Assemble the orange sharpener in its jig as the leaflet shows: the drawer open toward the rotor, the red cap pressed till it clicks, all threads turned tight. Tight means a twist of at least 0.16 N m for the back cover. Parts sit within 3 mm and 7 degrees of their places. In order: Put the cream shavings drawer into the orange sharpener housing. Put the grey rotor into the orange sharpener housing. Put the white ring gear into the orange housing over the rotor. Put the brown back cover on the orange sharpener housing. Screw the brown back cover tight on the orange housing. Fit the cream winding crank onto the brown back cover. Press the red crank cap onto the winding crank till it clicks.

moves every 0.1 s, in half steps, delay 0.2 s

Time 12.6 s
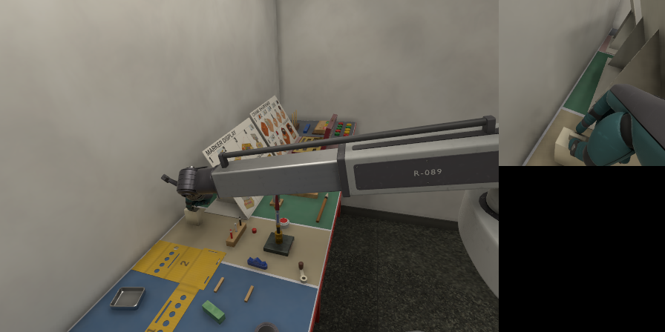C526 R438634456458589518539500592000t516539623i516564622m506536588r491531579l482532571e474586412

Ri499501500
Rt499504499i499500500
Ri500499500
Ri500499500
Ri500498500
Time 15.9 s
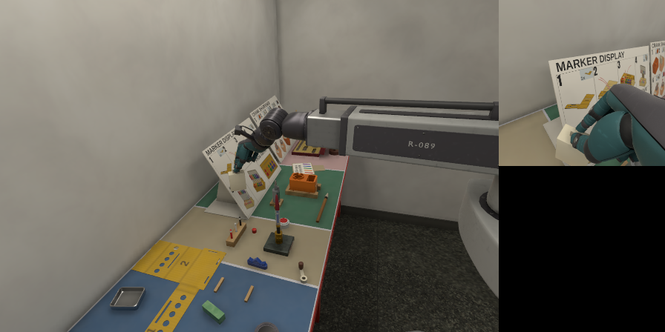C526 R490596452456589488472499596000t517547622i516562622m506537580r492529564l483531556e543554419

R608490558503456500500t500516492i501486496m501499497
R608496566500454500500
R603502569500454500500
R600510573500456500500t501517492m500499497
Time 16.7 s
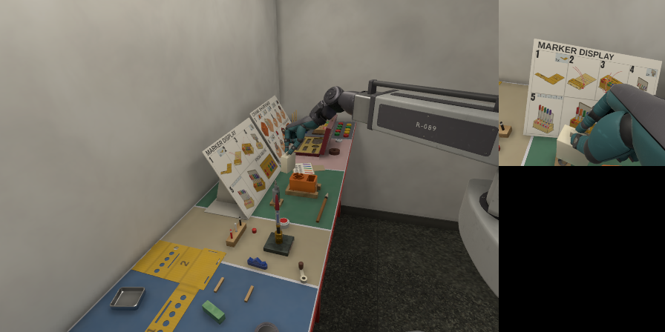C526 R536597478470589466421497561000t516546622i516561622m506536576r492529564l483531556e585554458

R570548571501468498500m500498498
R555554558501474498500
R537556541500480497500
R520548524500486497500
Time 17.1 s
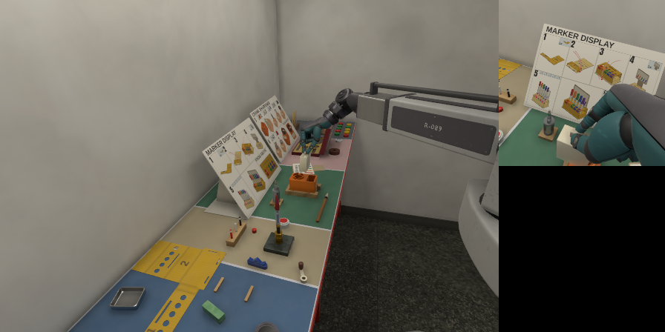C526 R550604491477589460410496543000t516546622i516561622m506536575r492529564l483531556e594560475

R508538513m501499497
R502524504
hold
R498502499
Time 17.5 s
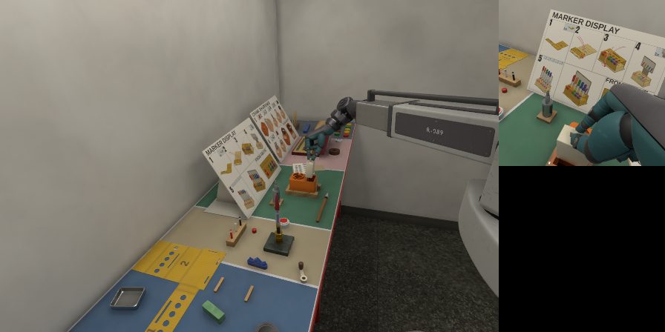C526 R555614495481589458406497535000t516546622i516561622m507535574r492529564l483531556e597569486

hold
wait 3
R496500499
hold
R496500499
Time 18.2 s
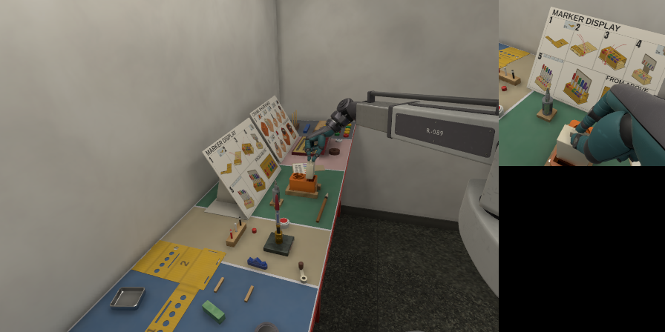C526 R555615495482589458406497535000t516546622i516561622m507535574r492529564l483531556e597569485

hold
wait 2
R498502499498502496500
R498506499494506491500
R498508499t502518491
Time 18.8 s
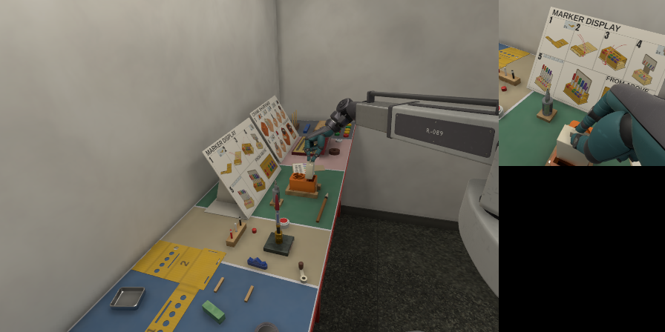C526 R555615495482589458407498536000t516546622i516561622m507535574r492529564l483531556e597569485

R498510499497502498500
R498510499
hold
R497504500
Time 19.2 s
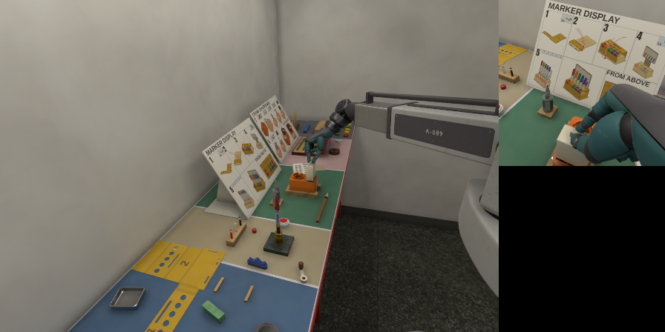C526 R555617495484588456407502538000t516546622i516561622m507535574r492529564l483531556e596570485

R497506500
R498510499
R498510499
R497512500
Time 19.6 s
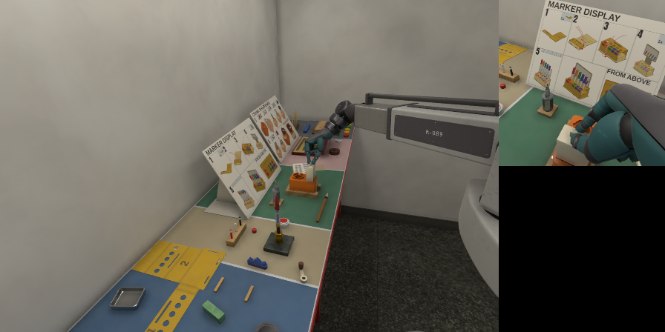C526 R555618495484588456407502538000t516546622i516561622m507535574r492529564l483531556e596571485

R497512500
R498512499
R498510499
R499510502
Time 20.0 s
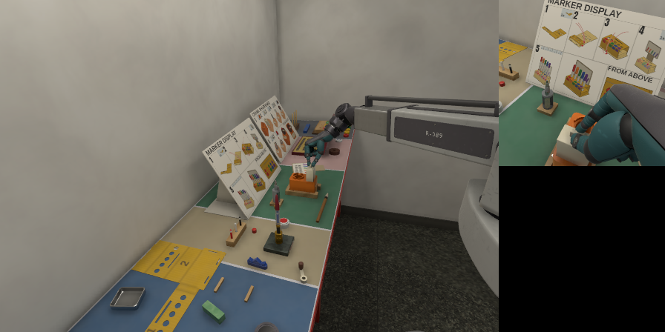C526 R555621495484588456407502538000t516546622i516561622m507535574r492529564l483531556e596574485

R497512500
R498512499
R498512499
R497512500
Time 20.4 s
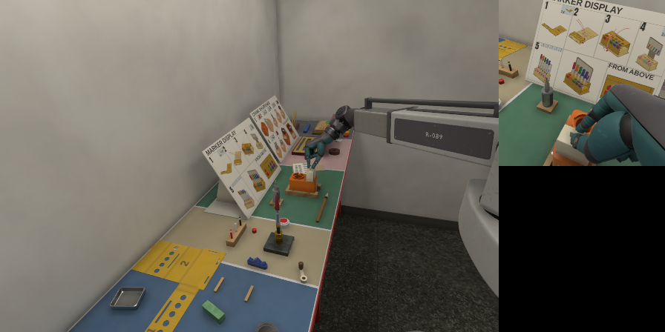C526 R555623495484588456407502538000t516546622i516561622m507535574r492529564l483531556e596576486

R497512500
R497512500
R498512499
R498510499
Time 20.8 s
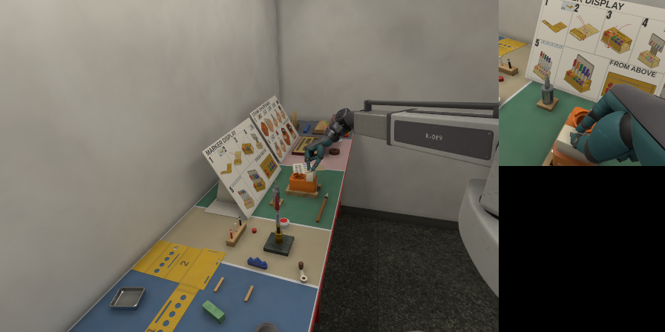C526 R555626495484588456407502538000t516546622i516561622m507535574r492529564l483531556e596578486

R497510500
R499512502
R498512499
R498512499
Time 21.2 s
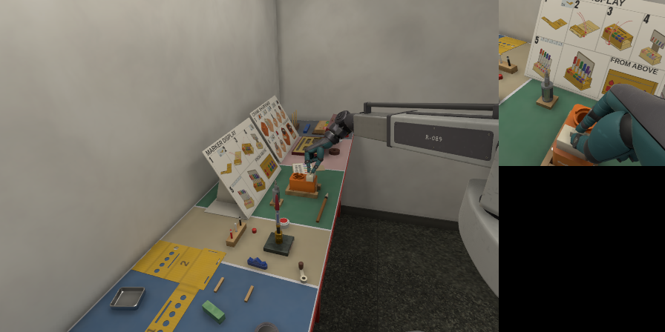C526 R555628495484588456407502538000t516546622i516561622m507535574r492529564l483531556e596580486

R497512500
R497512500
R498512499
R498510499
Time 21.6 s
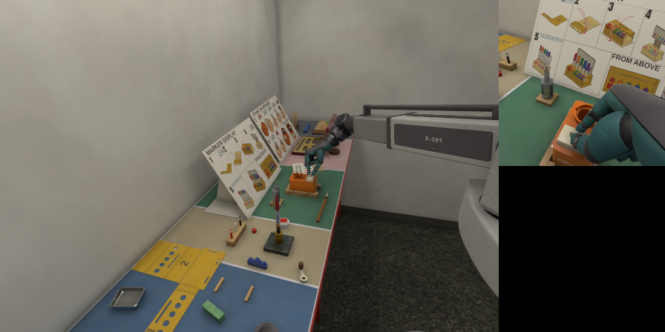C526 R555630495484588456407502538000t516546622i516561622m507535574r492529564l483531556e596582486

R499510502
R497508500
R498506499
R498504499
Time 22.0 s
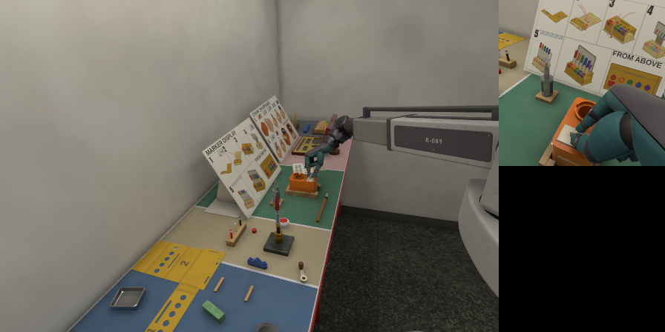C526 R555633495484588456407502538000t516546622i516561622m507535574r492529564l483531556e596584486

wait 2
Rt501510495i501493498m500499499r500500499
R497502500498500499500t500501500i500499500m500500499r500500499l500500501
R497502500497500500500t500499500i500499500m501500500r499500500l499500500
R497502500497500500500t500499500i500499500m501500500r499500500l501500500
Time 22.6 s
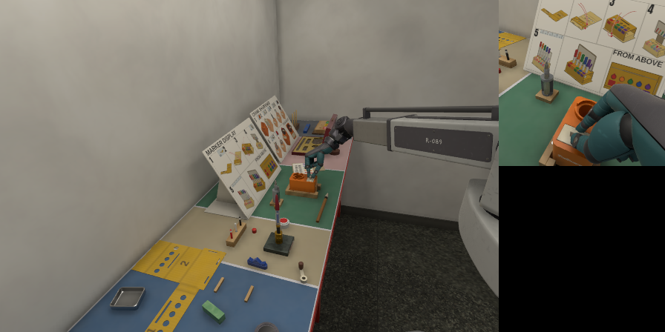C526 R555633495484588456407502538000t516546622i516563622m507535574r492529564l483531556e596584486

Rt500499500i500501500m500500499r500500499l501500500
R498496499501500498500m499500500r501500500l501500500
R497478498t499496500i499504501
R494454498503502500500t499488500i499507501m500500506r500500503l500500502
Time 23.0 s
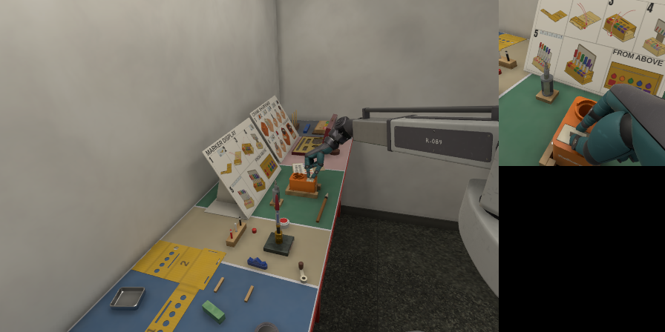C526 R555633495483587454407502538000t517544622i516564622m507535574r492529564l483531556e596584486

R483424493t499484500i500509501m500500505r499501510l499500507
R469400485i500505500m500500508l499501511
R448392476500502500500i500501500m500501504r499502508
R430398468499504502500i500499500m500501503r499502505l500501506
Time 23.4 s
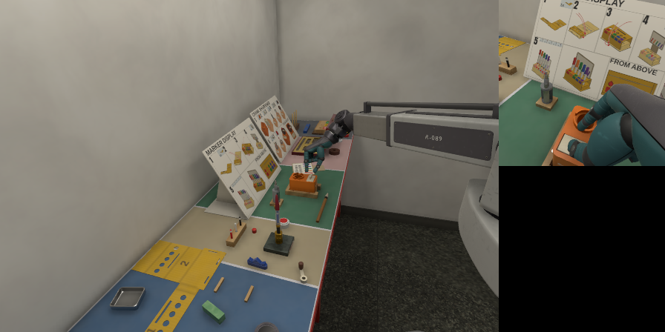C526 R553621494484588456408502539008t516531622i515571623m506535579r492529571l482531561e594571484

R414410459i500498500m500501503r500501503l500500504
R404420455497502500500i500497500l500500503
R396432449496504502500m500500504r500500501
R394442446
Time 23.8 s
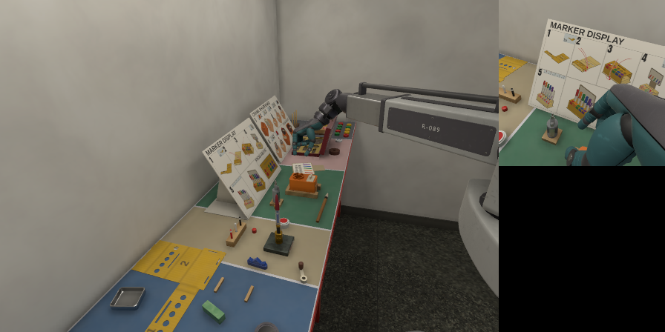C526 R537600487483588456409502540012t515527622i515570623m506536584r491531577l482532569e580555477

R393450437499504502500l500501501
R393456433499504502500
R396462429498504503500
R397468423498504503500
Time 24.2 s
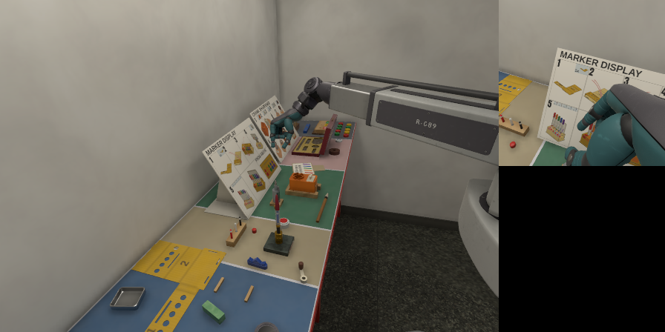C526 R515588475481588456410503543011t515527622i515568623m506536587r491531578l482532570e561546466

R400474416498504503500
R405478409498504503500
R411482404499504502500
R419484399499504502500
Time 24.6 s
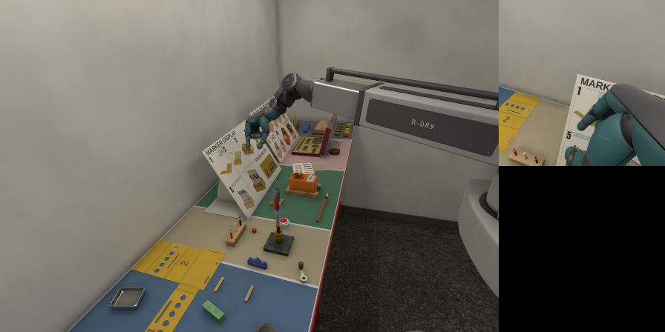C526 R493581459479587455411502545011t515527622i515568623m506536587r491531578l482532570e544541451

R426488390498504503500
R435492384498504503500
R446496382499504502500
R454498377499504502500
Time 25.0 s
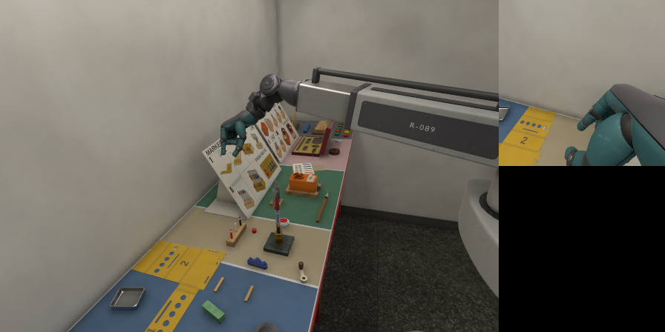C526 R476578437477586455412502547011t515527622i515568623m506536587r491531578l482532570e532539431

R466500374498504503500
R475500372496504502500
R483502371
R490504371499502502500
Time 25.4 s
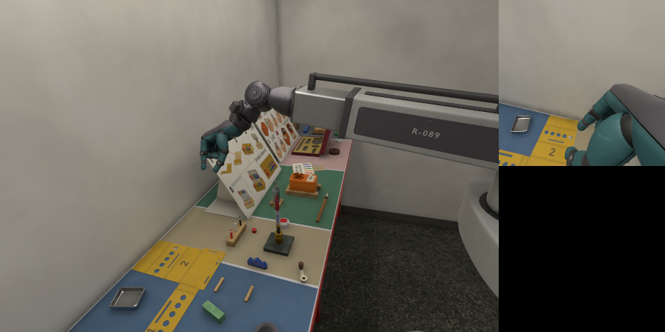C526 R467578410475586455414501550011t515527622i515568623m506536587r491531578l482532570e527540408

R498506370499504502500
R504508369497504500500
R509508372497502500500
R514510371497502500500
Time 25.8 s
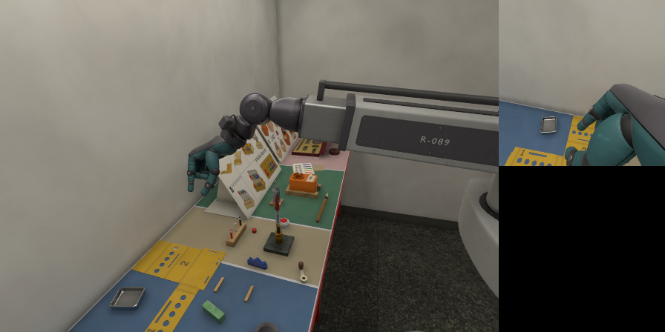C526 R465579382473585455415501553011t515527622i515568623m506536587r491531578l482532570e528541383

R519510372497502500500
R521510373499502502500
R520510380499502502500
R520510392497502500500
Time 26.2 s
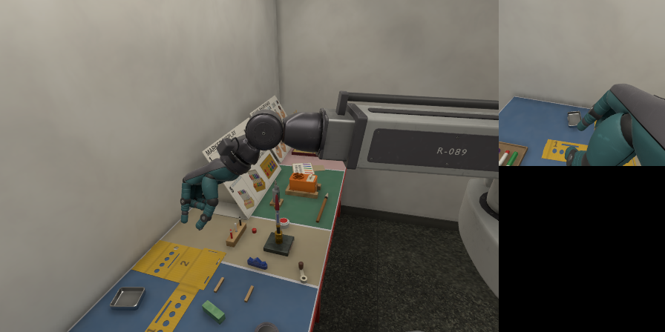C526 R468581354472585455416501555011t515527622i515568623m506536587r491531578l482532570e532543360

R516508411
R510506429
R504504449
R500502466
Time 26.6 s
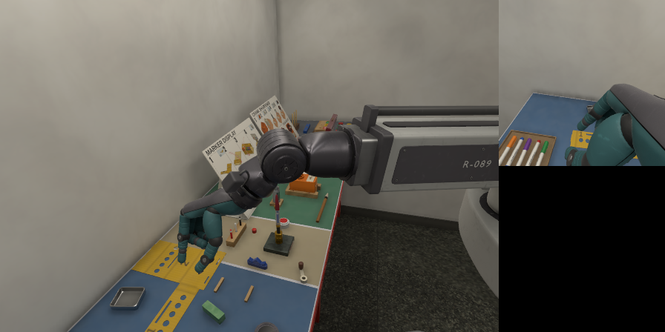C526 R471583332470584455417500556011t515527622i515568623m506536587r491531578l482532570e536545344

R499502484
hold
R498500503
hold
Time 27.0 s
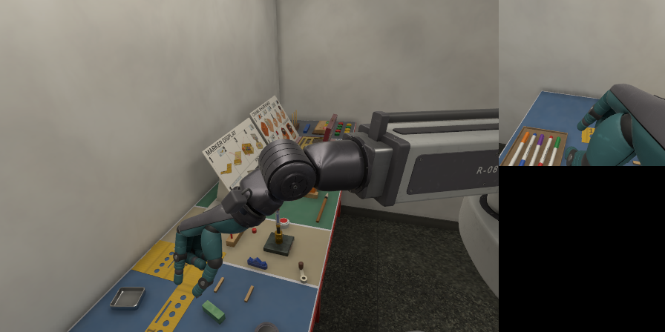C526 R472583326470584455417501556011t515527622i515568623m506536587r491531578l482532570e536545340

hold
hold
R499500504
R501500506
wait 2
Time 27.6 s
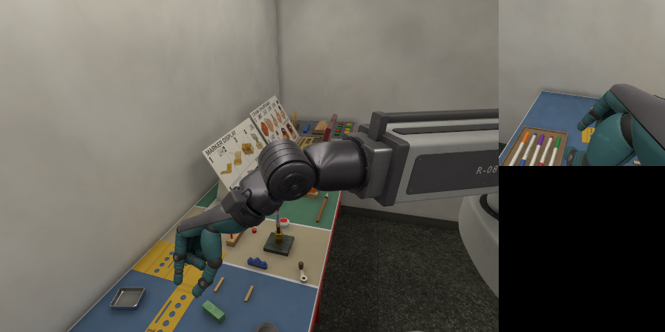C526 R472583326471584455417501556011t515527622i515568623m506536587r491531578l482532570e536545340

hold
B500499500
B500496500
B500490500
B500484500
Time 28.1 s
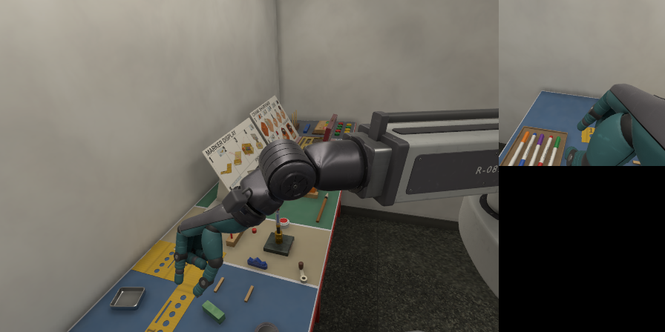C526 R472583326471584455417501556011t515527622i515568623m506536587r491531578l482532570e536545341

B499479500
B499475500
B499470500
B499464500
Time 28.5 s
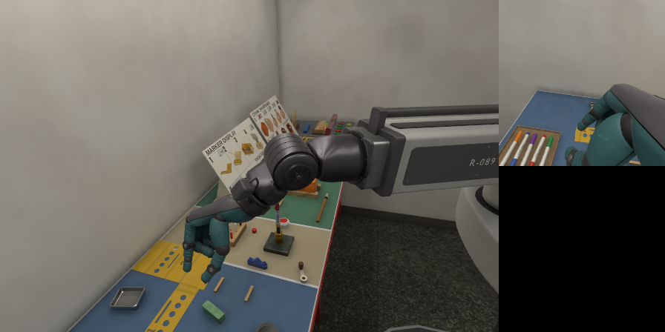C526 R475583334470584455417501556011t515527622i515568623m506536587r491531578l482532570e539545349

B499459500
B499454500
B499451500
B499446500
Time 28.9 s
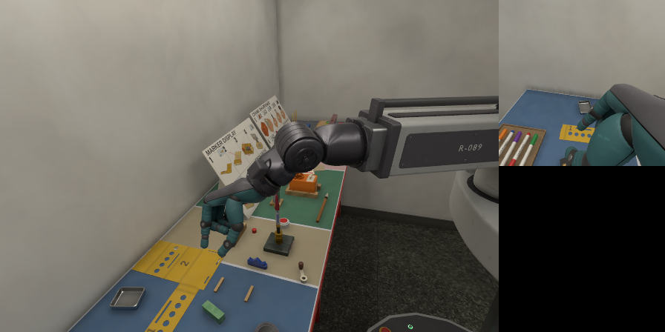C526 R481583351470584455417501556011t515527622i515568623m506536587r491531578l482532570e545545365

B499442501
B499439501
B499436500
B498433500
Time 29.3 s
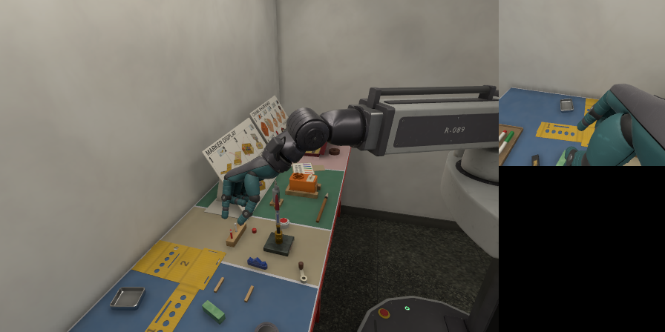C526 R489583373471584455417501555011t515527622i515568623m506536587r491531578l482532570e553545388

B498431500
B498429500
B499427500
B499424500
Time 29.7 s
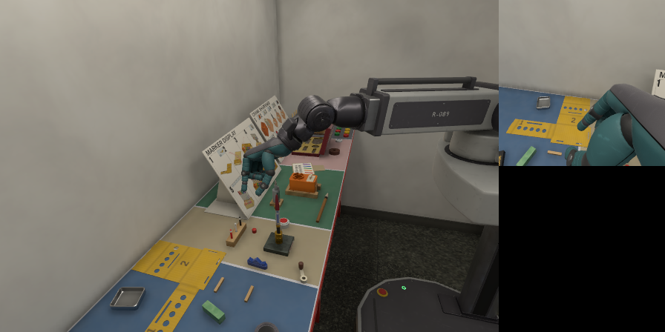C526 R499583400471584455417501555011t515527622i515568623m506536587r491531578l482532570e563545415

B498425500
B498423501
B498425501
B498423500
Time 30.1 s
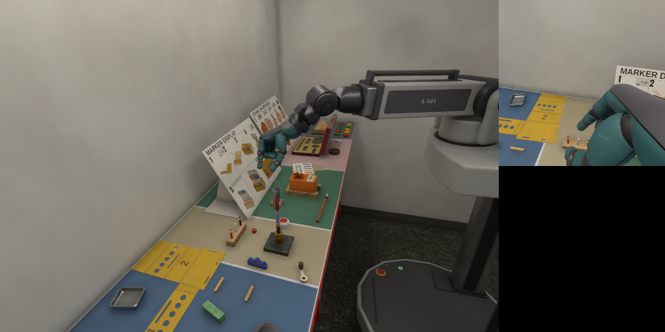C526 R510583430471584455417501555011t515527622i515568623m506536587r491531578l482532570e574545445

B498424500
B499423500
B499426500
B498429500
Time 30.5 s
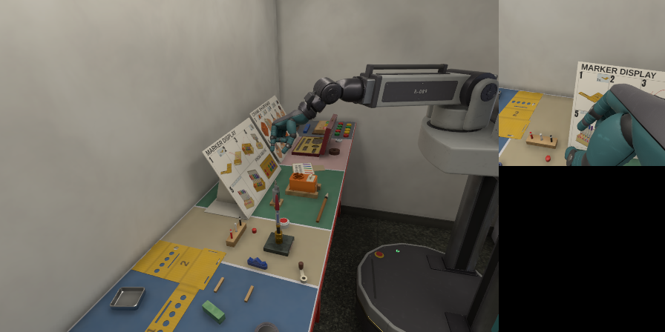C526 R521583461471584455417501555011t515527622i515568623m506536587r491531578l482532570e585545475

B498430500
B498432500
B499434500
B499438500
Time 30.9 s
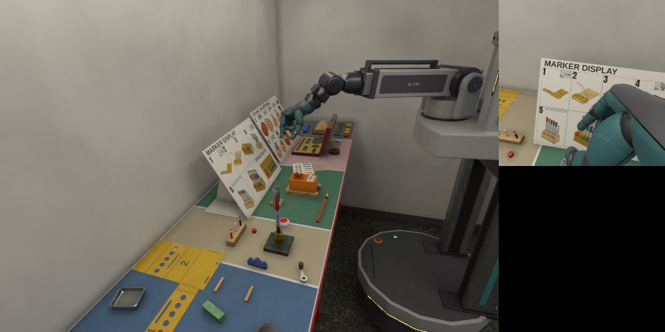C526 R531583488471584455417501555011t515527622i515568623m506536587r491531578l482532570e595545503

B499441501
B498445501
B498450500
R497500500500502500500 B499453500
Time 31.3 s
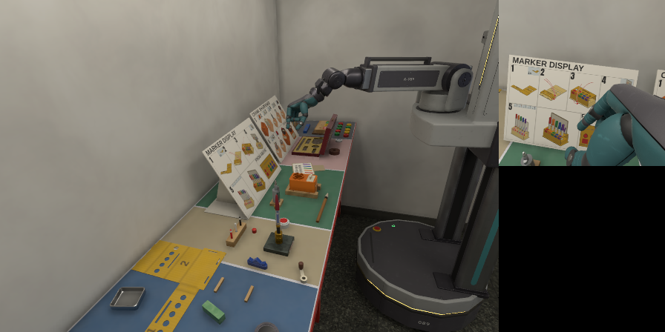C526 R540583512471584455417501555011t515527622i515568623m506536587r491531578l482532570e604545526

B500459500
B499463500
B499468500
B499472500
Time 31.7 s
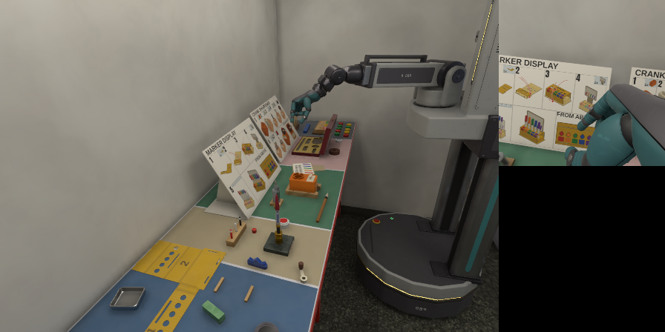C526 R545583529470584455417501556011t515527622i515568623m506536587r491531578l482532570e610545543

B500478500
R499500502 B500484500
B500489500
B500494500
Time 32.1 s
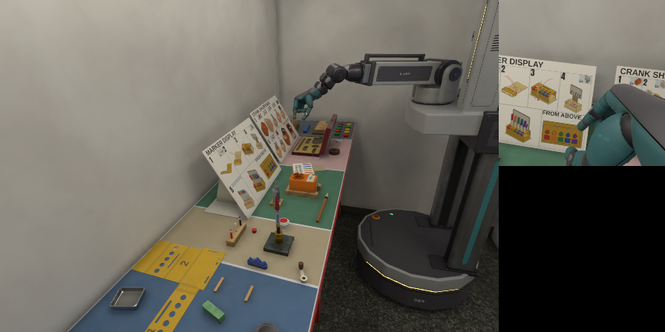C526 R549583538470584455417501556011t515527622i515568623m506536587r491531578l482532570e613545552

hold
hold
hold
hold
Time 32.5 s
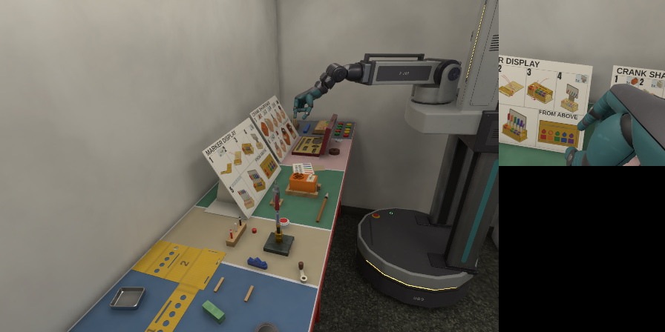C526 R549583539470584455417501556011t515527622i515568623m506536587r491531578l482532570e614545554

R499500502t500501500i500499500
R494504491
R487510476500502500500i500499500
R478526455499504502500
R469542432496508502500
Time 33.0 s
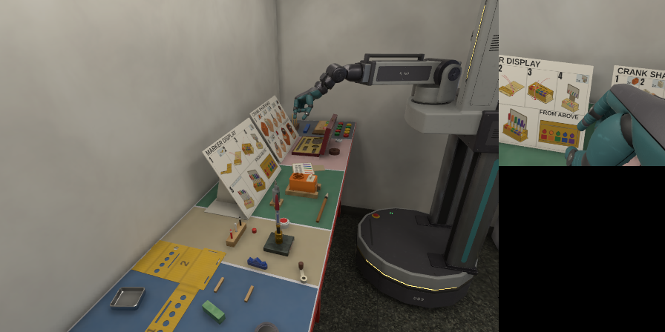C526 R549584538470584455417501556010t516528622i515568623m506536587r491531578l482532570e612546552

R462554418496510502500
R460558411496512502500
R459564405495514504500
R460564406495514504500
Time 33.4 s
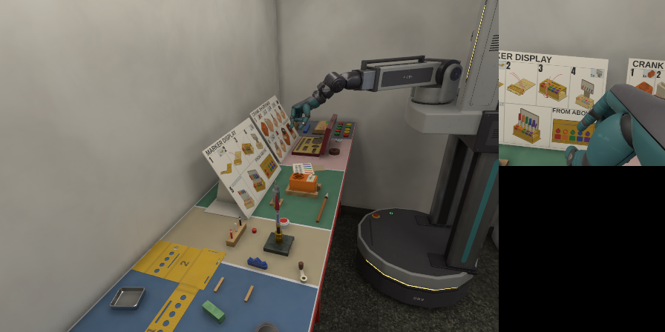C526 R542593522466583456421501561009t516528622i515567623m506536587r491531578l482532570e605555536

R461564409495514504500
R462564415495514504500
R466564423498512503500
R471560436498510503500
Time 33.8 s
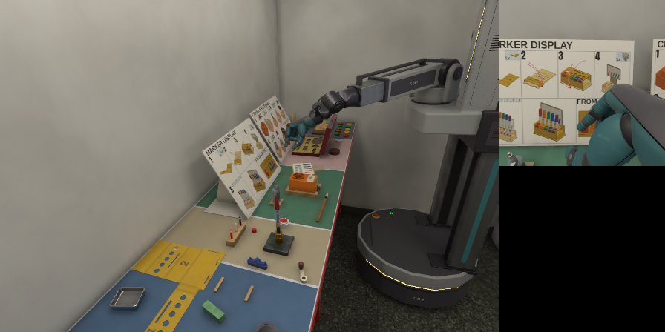C526 R533607502459581457428500569009t516528622i515567623m506536587r491531578l482532570e596568516

R478552451
R485542465497504500500
R490534479
R494522491500502500500
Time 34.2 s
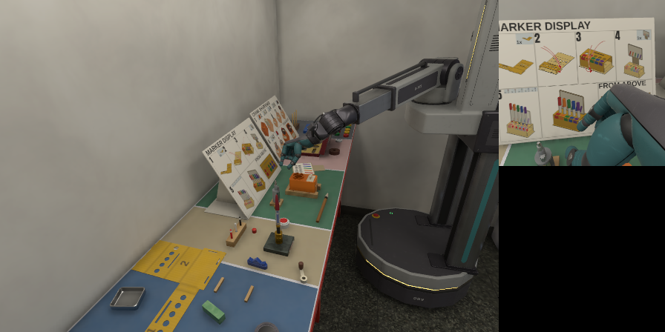C526 R527619490455579458432500573009t516528622i515567623m506536587r491531578l482532570e591578504

R497510500
hold
hold
R499500502
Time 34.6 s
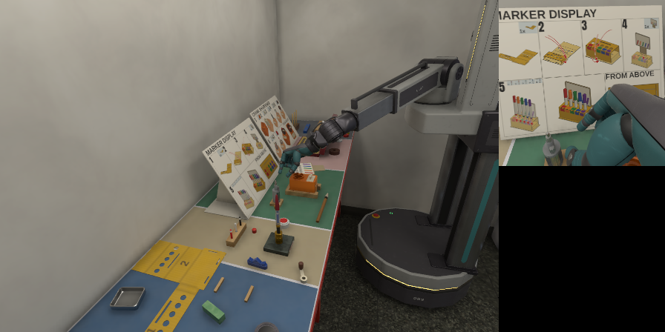C526 R526623487454579459433500574009t516528622i515567623m506536587r491531578l482532570e590581502

R497500500t499502500i500497500
R490500493i500498500
R481500485t500506498i501493499m500500498r500500498l501500500
R471506475t500502500i500499500m500500499r500500499
